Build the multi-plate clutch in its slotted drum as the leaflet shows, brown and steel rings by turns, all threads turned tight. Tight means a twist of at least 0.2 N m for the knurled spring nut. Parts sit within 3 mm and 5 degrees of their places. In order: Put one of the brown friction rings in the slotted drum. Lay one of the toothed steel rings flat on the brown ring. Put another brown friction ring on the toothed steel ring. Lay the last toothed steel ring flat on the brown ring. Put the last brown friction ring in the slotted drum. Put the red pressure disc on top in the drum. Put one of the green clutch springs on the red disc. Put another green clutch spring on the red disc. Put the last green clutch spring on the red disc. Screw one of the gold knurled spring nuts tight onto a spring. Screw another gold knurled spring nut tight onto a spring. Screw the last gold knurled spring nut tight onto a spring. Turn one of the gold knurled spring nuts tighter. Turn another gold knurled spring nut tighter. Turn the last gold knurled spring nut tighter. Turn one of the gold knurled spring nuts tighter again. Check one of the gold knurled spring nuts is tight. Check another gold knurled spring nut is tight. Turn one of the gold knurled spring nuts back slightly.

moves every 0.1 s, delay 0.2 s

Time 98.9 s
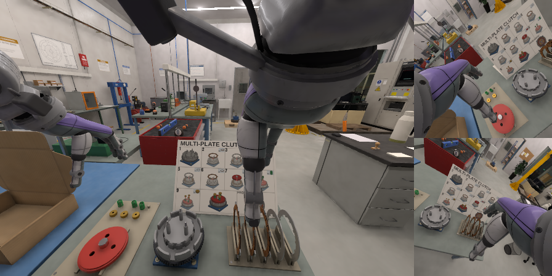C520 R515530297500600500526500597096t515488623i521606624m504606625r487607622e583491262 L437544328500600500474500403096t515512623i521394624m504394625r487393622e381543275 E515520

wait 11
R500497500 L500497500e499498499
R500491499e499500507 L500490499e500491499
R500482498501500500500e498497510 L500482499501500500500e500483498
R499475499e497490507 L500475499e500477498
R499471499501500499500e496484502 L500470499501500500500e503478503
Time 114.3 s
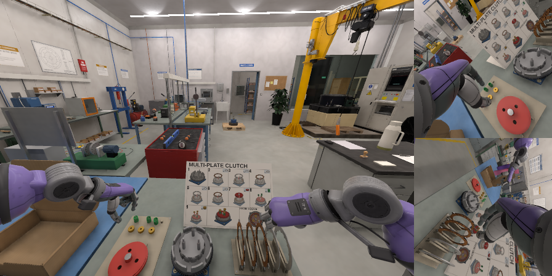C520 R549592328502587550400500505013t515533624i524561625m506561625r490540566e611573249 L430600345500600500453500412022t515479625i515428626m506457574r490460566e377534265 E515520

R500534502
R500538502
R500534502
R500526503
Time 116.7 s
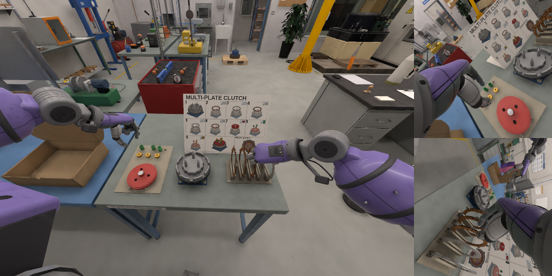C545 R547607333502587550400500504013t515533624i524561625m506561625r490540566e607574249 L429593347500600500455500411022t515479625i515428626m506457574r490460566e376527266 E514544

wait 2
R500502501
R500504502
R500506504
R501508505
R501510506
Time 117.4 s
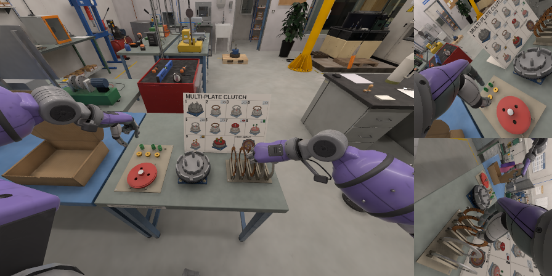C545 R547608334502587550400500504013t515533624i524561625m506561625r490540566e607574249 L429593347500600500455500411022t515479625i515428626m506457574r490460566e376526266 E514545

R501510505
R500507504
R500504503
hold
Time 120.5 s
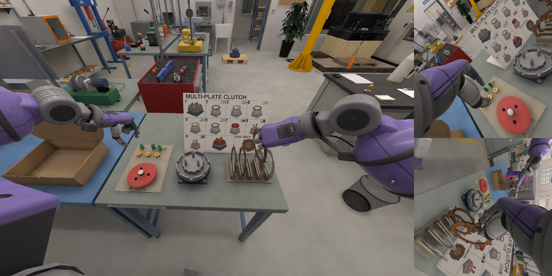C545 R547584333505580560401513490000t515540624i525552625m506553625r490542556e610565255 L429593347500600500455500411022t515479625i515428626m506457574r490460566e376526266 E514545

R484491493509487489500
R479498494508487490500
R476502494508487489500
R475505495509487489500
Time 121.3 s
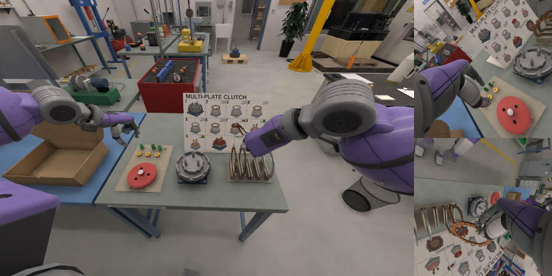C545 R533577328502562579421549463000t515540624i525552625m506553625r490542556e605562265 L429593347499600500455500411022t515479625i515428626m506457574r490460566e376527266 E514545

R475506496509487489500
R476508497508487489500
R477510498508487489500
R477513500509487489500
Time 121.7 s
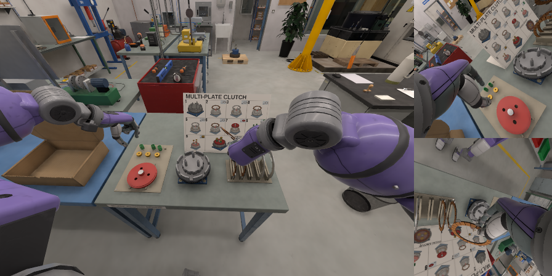C545 R522579327495551586437565457000t515540624i525552625m506553625r490542556e600563272 L429593347499600500455500411022t515479625i515428626m506457574r490460566e376527266 E514545

R478515502509487490500
R478517503509487490500
R477518504509487489500
R477519504509487489500
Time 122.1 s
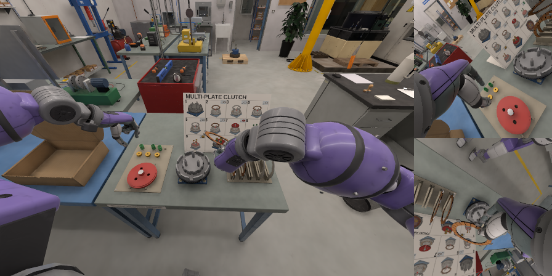C545 R512584327486542590457579456000t515540624i525552625m506553625r490542556e593564277 L429593347499600500455500411022t515479625i515428626m506457574r490460566e376526266 E514545

R478518504508487489500t505530485i495485493m499485491r500501500
R479519504508487489500
R480519505509487489500
R482519504509487490500
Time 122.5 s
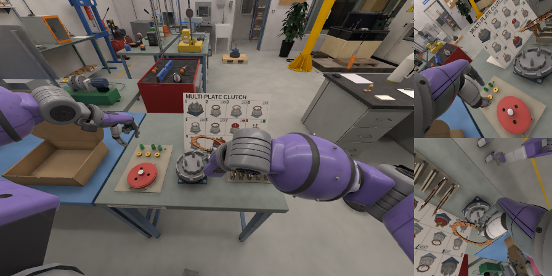C545 R502591329475534591478589460000t516540624i526552625m506553625r490543556e586566282 L429593347499600500455500411022t515479625i515428626m506457574r490460566e376527266 E514545

R484519503509487490500
R487518503508488490500
R490516503507490492500
R494511502505493494500i492486493m501484491
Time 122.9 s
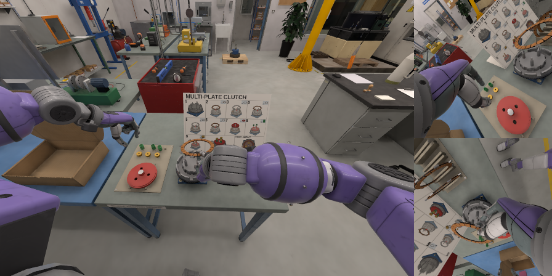C545 R494599331463527589499595470000t515539624i528550624m504553625r490543556e581567285 L429593347499600500455500411022t515479625i515428626m506457574r490460566e376526266 E514545

R497507501503495496500
R498503500
hold
Rt506531484i492484492
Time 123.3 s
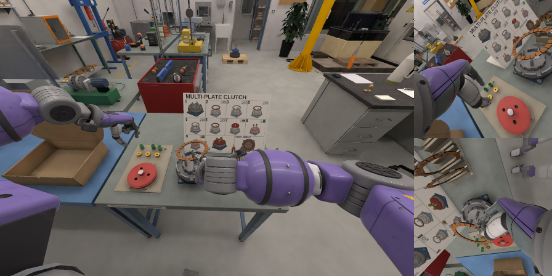C545 R491604332455524586511597478000t515539624i527551624m504553625r490543556e578568286 L429593347499600500455500411022t515479625i515428626m506457574r490460566e376526266 E514545

hold
hold
hold
R500501500
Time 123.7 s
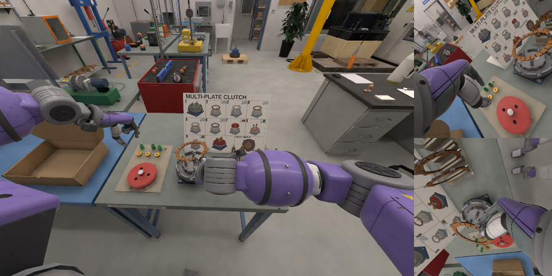C545 R491604332455524586511597478000t516539624i526552625m505552625r490543556e578568286 L429593347500600500455500411022t515479625i515428626m506457574r490460566e376526266 E514545

hold
R500500500
hold
R500500500
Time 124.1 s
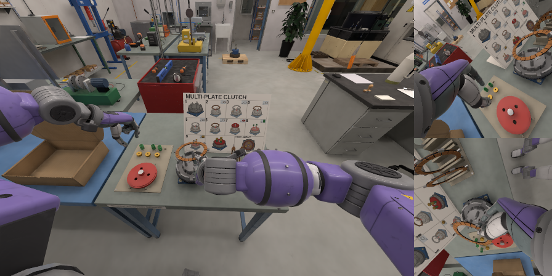C545 R491604332455524586511597478000t516539624i525552625m505552625r490543556e578568286 L429593347500600500455500411022t515479625i515428626m506457574r490460566e376526266 E514545

R500503500
R500506500499500500500
R500512500498499499500
R500517500497499499500
R500521500497499499500
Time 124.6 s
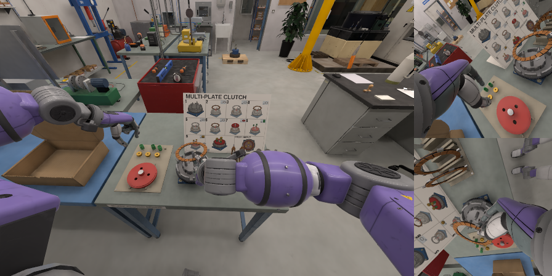C545 R491605332455525586511597478000t516539624i525552625m505552625r490543556e578568285 L429593347500600500455500411022t515479625i515428626m506457574r490460566e376526266 E514545

R501522500497498499500
R500521500
R501519500499499499500
R500515500
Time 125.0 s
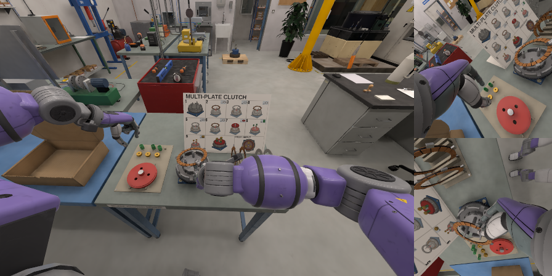C545 R490614332454529584513596474000t516539624i525552625m505552625r490543556e578571284 L429593347500600500455500411022t515479625i515428626m506457574r490460566e376526266 E514545

R500510500
R500508500
R500505500
Ri494482491m500485491
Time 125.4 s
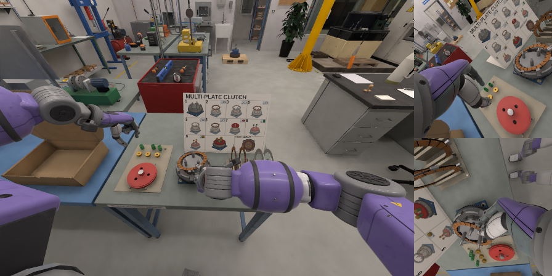C545 R491620332453530583514595474000t516539624i525552625m505552625r490543556e577573283 L429593347500600500455500411022t515479625i515428626m506457574r490460566e376526266 E514545

hold
hold
Rt499493499i502500500m499500500
Rt498488500
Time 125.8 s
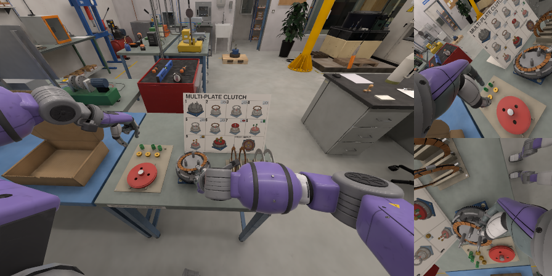C545 R491621332453530583514595474000t516540624i522552625m507552625r490543556e577573283 L429593347500600500455500411022t515479625i515428626m506457574r490460566e376526266 E514545

Rt499487500
Rt498484500
Rt498490500
Rt499498500
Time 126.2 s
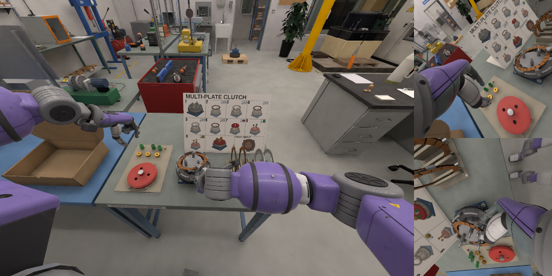C545 R490621332453530583514595473007t516530624i524552625m506551625r490543556e577573283 L429593347500600500455500411022t515479625i515428626m506457574r490460566e376526266 E514545

hold
Rt500503500
hold
Rt500501500
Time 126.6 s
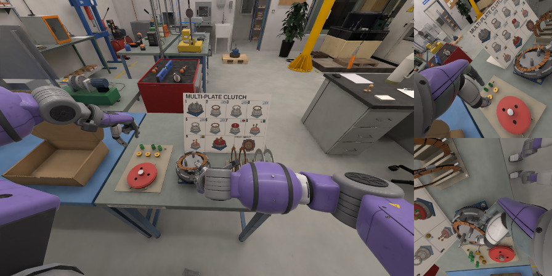C545 R490621332453530583514595474015t514522624i524553625m506552625r490543556e577573283 L429593347500600500455500411022t515479625i515428626m506457574r490460566e376526266 E514545

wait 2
R501501499
R502502497
R503504495
R504505493
R505505491
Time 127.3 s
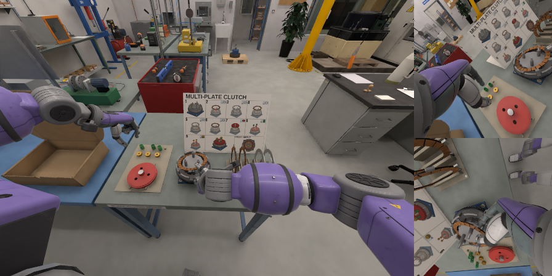C545 R491622331453530583514595474013t514524624i524553625m506552625r490543556e577574282 L429593347500600500455500411022t515479625i515428626m506457574r490460566e376526266 E514545

R506505489499501500500
R508501488498502501500
R511496487498504503500
R515485486495508507500t500499500
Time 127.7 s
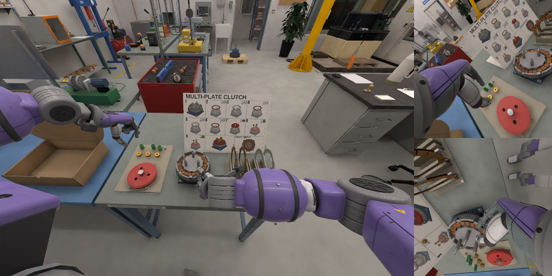C545 R493624327454531583514595472013t514524624i524553625m506551625r490543556e579575280 L429593347500600500455500411022t515479625i515428626m506457574r490460566e376526266 E514545

R519476487492513510500
R523468490489517513500
R525467493488520515500
R529471497487522517500
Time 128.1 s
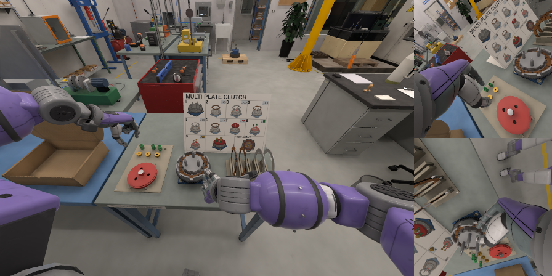C545 R500617322462533586499593464014t514523624i524553625m506552625r490543556e586574277 L429593347500600500455500411022t515479625i515428626m506457574r490460566e376526266 E514545

R531479499487521517500t500500501
R534485502486521517500
R535488504486522517500
R534490505487521516500
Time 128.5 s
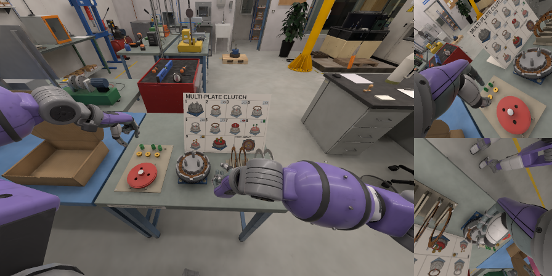C545 R513606320479543588465581452014t514523624i524553625m506552625r490543556e596571270 L429593347500600500455500411022t515479625i515428626m506457574r490460566e376526266 E514545

R535490505487521516500
R536490505487522517500
R536490505487522517500
R535490505487521516500
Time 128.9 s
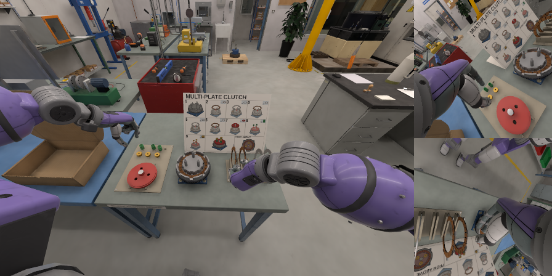C545 R528603322494557582434559454014t514523625i524553625m506552625r490543556e606567260 L429593347500600500455500411022t515479625i515428626m506457574r490460566e376526266 E514545

R536491506487521516500
R533496509487521516500
R530503512487521516500
R526511516487521516500
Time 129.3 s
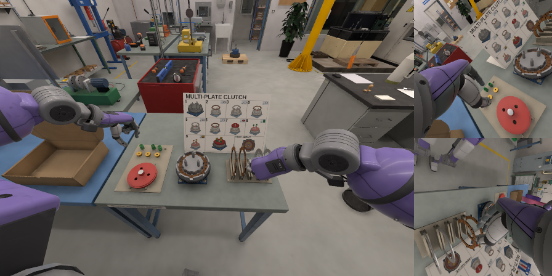C545 R543599323503571571411533470014t514523625i524553625m506552625r490543556e614561249 L429593347500600500455500411022t515479625i515428626m506457574r490460566e376526266 E514545

R522517518487520516500
R517519518489517513500
R512519517492513510500
R507514511496508506500
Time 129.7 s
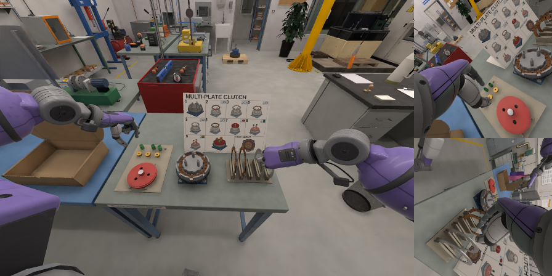C545 R554605329503583555400508494014t514523625i524553625m506552625r490543556e615561245 L429593347500600500455500411022t515479625i515428626m506457574r490460566e376526266 E514545

R503509506499504503500
R501504503
hold
hold
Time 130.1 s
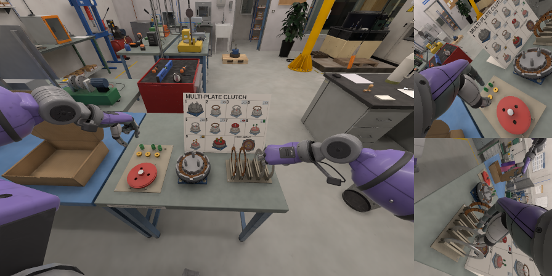C545 R556610333502587550400500504014t514523625i524553625m506552625r490543556e614564246 L429593347500600500455500411022t515479625i515428626m506457574r490460566e376526266 E514545

hold
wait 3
Rt501510500i500508501m501509501r500497510
hold
R500501500i500507500r500498507
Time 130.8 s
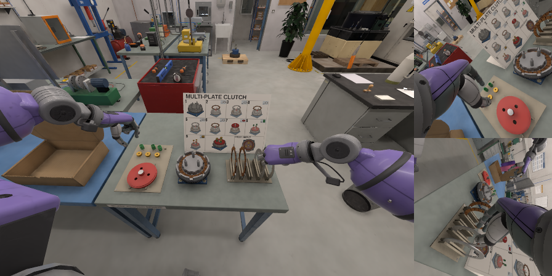C545 R556610333502586550400500504014t514523625i524553625m506552625r490543556e614565246 L429593347500600500455500411022t515479625i515428626m506457574r490460566e376526266 E514545

R500503501r500500502
R501505503
R501508505
R501510506
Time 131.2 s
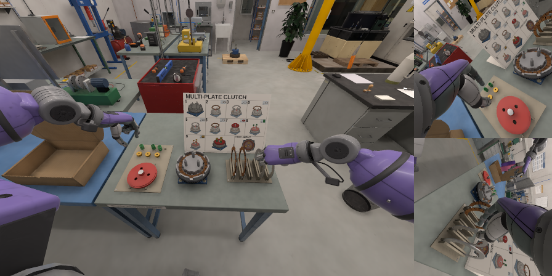C545 R556611334502586550400500504013t515533625i524561625m507560626r490540565e613565246 L429593347500600500455500411022t515479625i515428626m506457574r490460566e376526266 E514545

R500510505
R500508505
R500506503
R501504502
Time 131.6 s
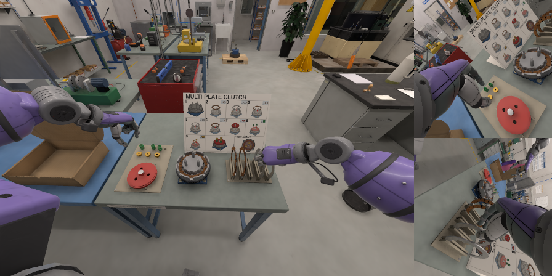C545 R556615336502586550400500504013t515533625i524561625m507560626r490540566e612567248 L429593347499600500455500411022t515479625i515428626m506457574r490460566e376526266 E514545

hold
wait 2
Rt500506499i500496500m500494499
hold
Rt500505500i500495500m500494500
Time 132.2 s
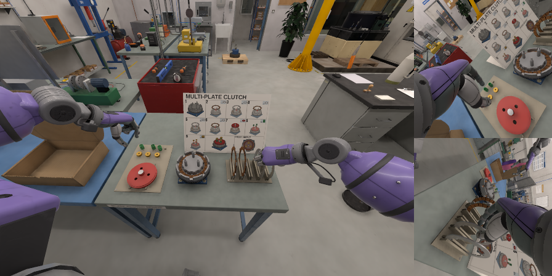C545 R557616337502586550400500504013t515533625i524561625m507560626r490540566e611568248 L429593347500600500455500411022t515479625i515428626m506457574r490460566e376526266 E514545

Rt500503500i500495500m500495500
R500500500499500500500t500503500i500495500
Rt500499500i500495500m500500499
Rt501511496i498496498m499494497r500500499
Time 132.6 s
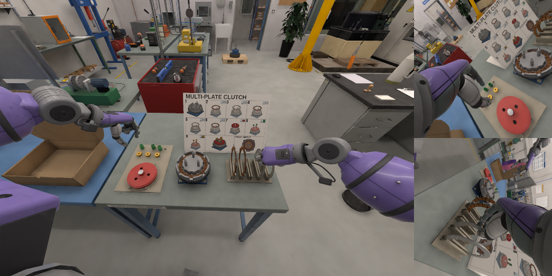C545 R557616337502586550400500504002t515538624i524556625m507554626r490540566e611568248 L429593347500600500455500411022t515479625i515428626m506457574r490460566e376526266 E514545

Rt503523490i497491495m499489494r500500497
Rt504532484i496487493m498485492
Rt504530485r500500497
R500497500r500500497
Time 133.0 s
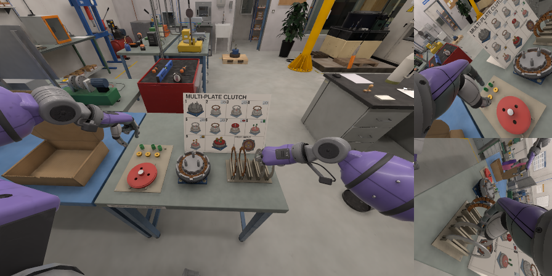C545 R557616337502587549400500504000t515540624i523553625m507552625r490540564e611568249 L429593347500600500455500411022t515479625i515428626m506457574r490460566e376526266 E514545

R500493500
R500485500r500501497
R500477500
R500469500501499499500
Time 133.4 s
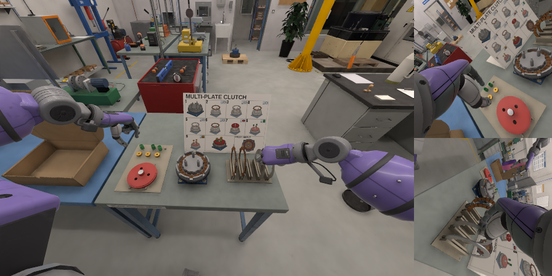C545 R557615337502587549400500504000t516541624i522552625m509552625r490540561e611567249 L429593347500600500455500411022t515479625i515428626m506457574r490460566e376526266 E514545

R500463499501498498500m496485491r500501498
R499461497503496497500
R499462494504494495500
R499462492506491492500r500501498
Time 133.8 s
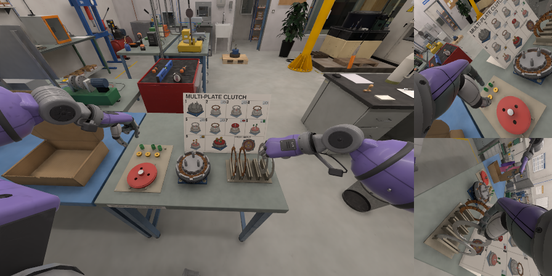C545 R557603336502586550400501503000t516541624i522553625m508552625r490542558e613563249 L429593347500600500455500411022t515479625i515428626m506457574r490460566e376526266 E514545

R499462491508489490500
R497464490509487490500
R495469490508487490500
R491476491508487489500
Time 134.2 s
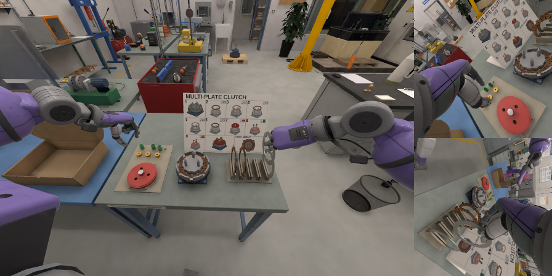C545 R556587334505581558401512491000t515541623i522553625m506552625r490543556e615556250 L429593347500600500455500411022t515479625i515428626m506457574r490460566e376526266 E514545

R485485492508488489500
R479493493509487489500t502529486m499486492
R474500494509487489500
R472504495509487490500
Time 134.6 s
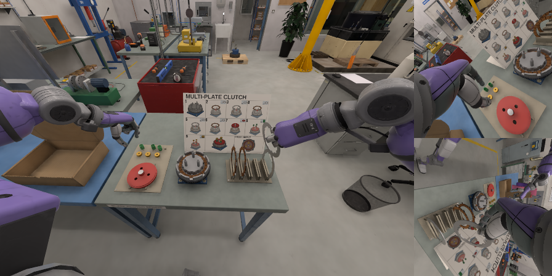C545 R553577330505573568407529476000t515541623i522553625m506552625r490543555e616552252 L429593347499600500455500411022t515479625i515428626m506457574r490460566e376526266 E514545

R470505496509487490500e491502517
R471506495509487489500
R471506495508487489500
R470506495509486489500
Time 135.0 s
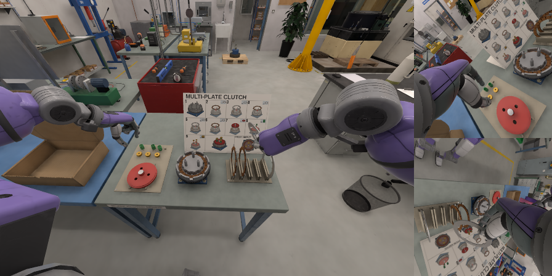C545 R541577329502563578419546464000t515541624i522553625m506552625r490543555e613553258 L429593347499600500455500411022t515479625i515428626m506457574r490460566e376527266 E514545

R472505495509487490500
R471506496509487489500
R472508497509487489500
R471512499509487489500
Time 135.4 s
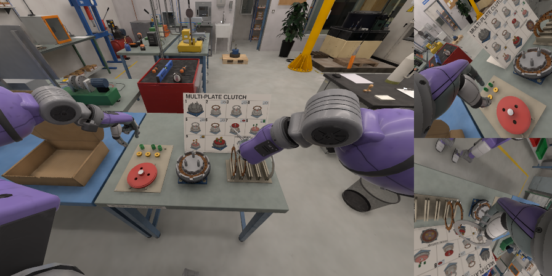C545 R529579327495553585435563457000t515541624i522553625m506552625r490543555e607555266 L429593347499600500455500411022t515479625i515428626m506457574r490460566e376527266 E514545

R473515501509487489500
R473516503509487490500
R473517504508487490500
R473518504508487489500t501528486i499487494m499485491
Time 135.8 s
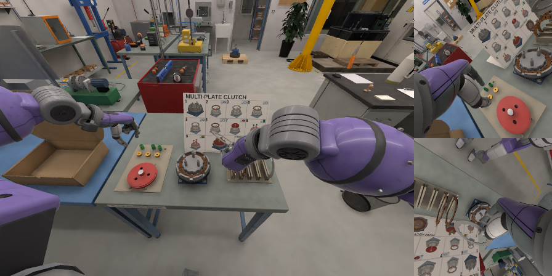C545 R517584327487543589455577456000t515541624i522553625m506552625r490543555e599558275 L429593347499600500455500411022t515479625i515428626m506457574r490460566e376527266 E514545

R473518504509487489500
R473518504509487490500
R474518504509487490500i497490495
R477519504509487489500
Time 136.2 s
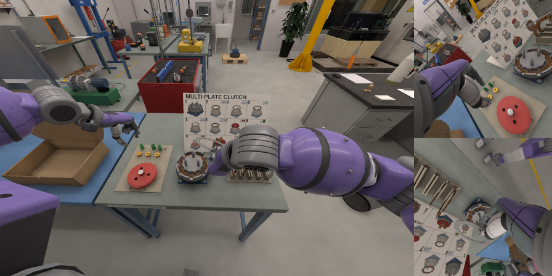C545 R505591329476535591476588459000t515541624i524552625m506552625r490543555e590561282 L429593347499600500455500411022t515479625i515428626m506457574r490460566e376527266 E514545

R480520504509487489500
R484519504508488490500
R488517503507489491500
R492513502506491493500
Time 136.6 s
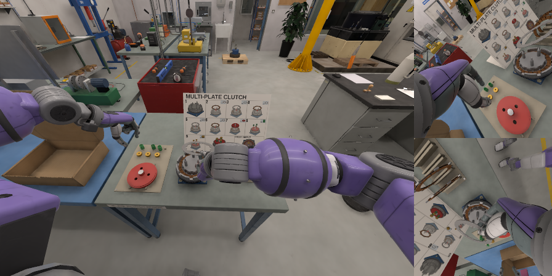C545 R495598331464528589497595469000t515541624i523553624m506552625r490543555e582563286 L429593347499600500455500411022t515479625i515428626m506457574r490460566e376527266 E514545

R495508501504494496500
R498505500502497498500
R499502500501499499500
hold
